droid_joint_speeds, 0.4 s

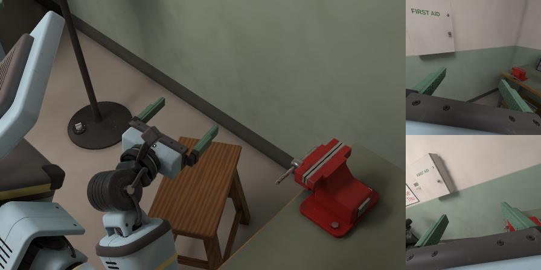R joints 77 79 24 132 82 -74 -137, 410 -372 1250, 97 22 -7, 21 -97 -13, 110. L joints 42 93 53 131 -80 52 20, 398 291 1269, 87 -49 -8, -50 -84 -20, 110. Torso joints 295. Camera -45 -965 1999, 44 52 -73, 71 -70 -8

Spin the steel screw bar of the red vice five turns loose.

[-0.01, -0.03, -0.13, -0.15, 0.03, 0.23, -0.11, 0.45, 0.00, 0.00, 0.00, 0.00, 0.00, 0.00, 0.00, 0.00, 0.000]
